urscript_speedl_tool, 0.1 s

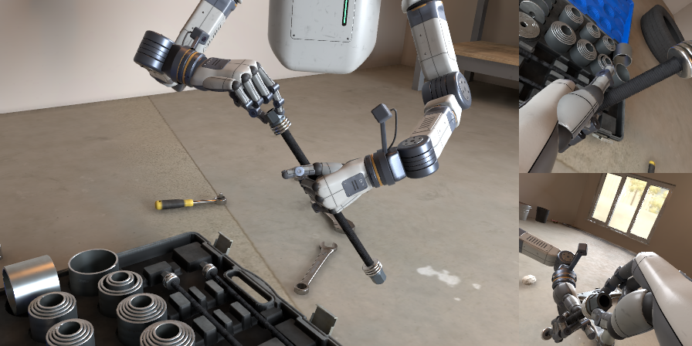R 27 244 871, 64 77 -2, 66 -56 -50, 7, tips 15 33 124, 16 67 125, 7 44 65, -9 41 58, -21 40 52. L 84 378 904, -67 25 70, 60 -38 71, 0, tips 64 -96 79, 22 -42 57, 5 -43 52, -12 -42 49, -29 -44 59. Camera 643, 2 38 93, 100 -4 0

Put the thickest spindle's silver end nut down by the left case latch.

speedl(in_tool([0.000, 0.000, 0.000, 0.00, 0.00, -0.26]), a=5) # right
rq_move(255) # right
set_thumb([0.000, 0.000, 0.000]) # right
set_index([0.000, 0.000, 0.000]) # right
set_middle([0.000, 0.000, 0.000]) # right
set_ring([0.000, 0.000, 0.000]) # right
set_little([0.000, 0.000, 0.000]) # right
speedl(in_tool([0.000, 0.000, 0.000, 0.00, 0.00, 0.00]), a=5) # left
rq_move(255) # left
set_thumb([0.000, 0.000, 0.000]) # left
set_index([0.000, 0.000, 0.000]) # left
set_middle([0.000, 0.000, 0.000]) # left
set_ring([0.000, 0.000, 0.000]) # left
set_little([0.000, 0.000, 0.000]) # left
